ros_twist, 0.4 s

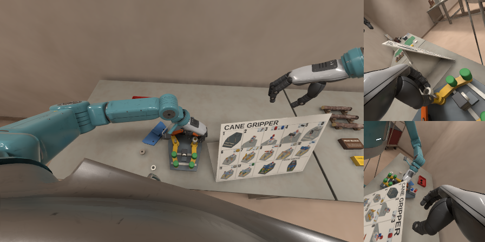R 464 -210 1112, 1 0 -100, 19 98 0, 44, tips 15 17 124, 24 76 125, 7 76 125. L 371 32 884, 0 0 -100, -21 98 0, 16, tips 16 -31 125, 24 -62 126, 7 -61 125. Base. Head 16 57. Camera 111 19 1425, 52 15 -84, 27 -96 0

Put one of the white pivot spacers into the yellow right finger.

right_twist: {linear: {x: 0.000, y: 0.000, z: 0.000}, angular: {x: 0.00, y: 0.00, z: 0.00}}
right_gripper: {position: 0.044}
right_thumb: {thumb_x: 0.000, thumb_y: 0.000, thumb_z: 0.000}
right_index: {index_x: 0.000, index_y: 0.000, index_z: 0.000}
right_middle: {middle_x: 0.000, middle_y: 0.000, middle_z: 0.000}
left_twist: {linear: {x: 0.000, y: 0.000, z: -0.048}, angular: {x: 0.00, y: 0.00, z: 0.00}}
left_gripper: {position: 0.001}
left_thumb: {thumb_x: 0.000, thumb_y: 0.000, thumb_z: 0.000}
left_index: {index_x: 0.000, index_y: 0.000, index_z: 0.000}
left_middle: {middle_x: 0.000, middle_y: 0.000, middle_z: 0.000}
cmd_vel: {linear: {x: 0.000, y: 0.000}, angular: {z: 0.000}}
head: {pan: 0.00, tilt: 0.00}
